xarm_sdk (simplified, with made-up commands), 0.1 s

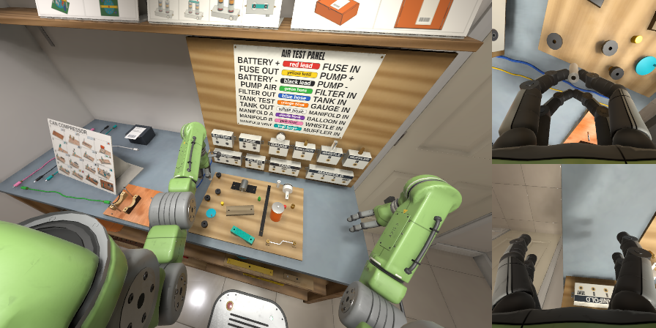R 447 -369 149, 11 -5 -99, -8 99 -6, 126, tips 18 -74 147, 18 74 147, -18 74 147, -18 -74 147. L 571 327 95, 0 0 -100, -93 -38 0, 10, tips 18 12 146, 18 -14 146, -18 -7 146, -18 4 146. Base. Camera 111 17 746, 65 15 -74, 23 -97 0
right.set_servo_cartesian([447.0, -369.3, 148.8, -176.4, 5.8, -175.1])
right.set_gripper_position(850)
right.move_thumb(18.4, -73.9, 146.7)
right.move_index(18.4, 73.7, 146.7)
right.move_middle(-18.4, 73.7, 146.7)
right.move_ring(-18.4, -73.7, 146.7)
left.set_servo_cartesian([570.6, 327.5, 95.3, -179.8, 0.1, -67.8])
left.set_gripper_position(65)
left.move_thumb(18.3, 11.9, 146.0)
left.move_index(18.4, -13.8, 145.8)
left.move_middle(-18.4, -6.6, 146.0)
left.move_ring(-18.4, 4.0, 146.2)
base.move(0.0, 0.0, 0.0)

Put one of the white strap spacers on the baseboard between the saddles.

right.set_servo_cartesian([446.8, -369.1, 149.0, -176.4, 5.8, -175.1])
right.move_index(18.4, 73.6, 146.7)
right.move_middle(-18.4, 73.6, 146.7)
right.move_ring(-18.4, -73.6, 146.7)
left.set_servo_cartesian([551.8, 372.9, 132.8, -179.9, 0.1, -79.8])
left.set_gripper_position(0)
left.move_thumb(18.3, 1.4, 141.6)
left.move_index(18.4, 1.8, 139.3)
left.move_middle(-18.4, 8.8, 138.0)
left.move_ring(-18.4, -12.1, 137.3)
base.move(-0.1, 0.1, 0.0)
